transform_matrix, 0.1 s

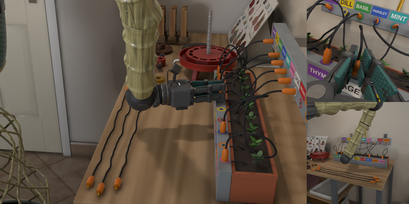R 821 -197 118, 100 3 1, 3 -100 0, 13. Base. Camera 494 -1295 642, 11 89 -45, 99 -12 0
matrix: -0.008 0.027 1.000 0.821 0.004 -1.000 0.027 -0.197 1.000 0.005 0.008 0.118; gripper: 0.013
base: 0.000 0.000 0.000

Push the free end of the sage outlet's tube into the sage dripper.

matrix: -0.008 0.027 1.000 0.820 0.003 -1.000 0.027 -0.197 1.000 0.004 0.008 0.118; gripper: 0.026
